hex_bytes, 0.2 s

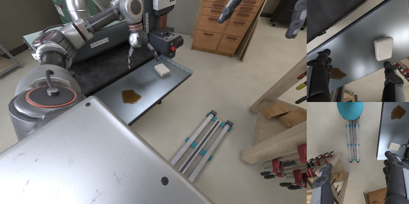R 249 120 336, 0 100 0, -75 0 66, 126, tips 0 -75 145, 23 74 147, 0 74 147, -23 74 147. L -53 392 569, 15 98 -15, 98 -12 19, 126, tips 0 76 145, 23 -74 147, 0 -74 147, -23 -74 147. Base. Camera 460, 0 80 60, 100 0 0

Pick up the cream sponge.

8008008008008008000008008008008008008008008008008008008007ED9EA83B87785769C000800800800800800800800800800800800800800800800
